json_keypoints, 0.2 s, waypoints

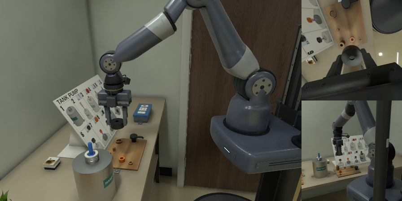R 550 -52 192, 0 -1 -100, -96 26 0, 51. Base. Camera 507 616 532, -12 -92 -37, -99 14 -2
{"arm": {"points": [550.3, -51.1, 312.4, 584.5, -61.3, 192.5, 515.9, -42.7, 192.4]}, "base": [0.0, 0.0, 0.000]}

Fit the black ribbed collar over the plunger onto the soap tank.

{"arm": {"points": [566.6, -23.0, 344.8, 596.9, -17.3, 224.7, 535.5, -29.0, 224.9]}, "base": [-1.0, -0.9, 0.000]}
